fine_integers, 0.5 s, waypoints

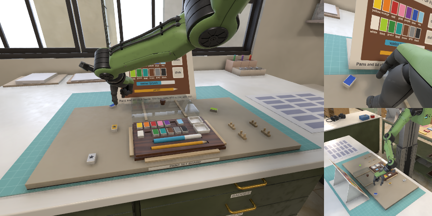R 338 -686 85, 18 -25 -95, -38 -91 17, 25, tips 15 19 124, 15 74 126, 6 43 74, -10 41 66. Camera 197 -80 337, -5 -90 -44, -100 4 1
33778,-68604,8505,28593,-5346,3344,2458,1537,1900,12416,1522,7408,12575,590,4308,7417,-989,4053,6614

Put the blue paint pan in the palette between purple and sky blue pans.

38043,-73215,10603,29304,-7654,2972,2434,1551,1881,12417,1511,7396,12571,585,4315,7434,-977,4063,6536
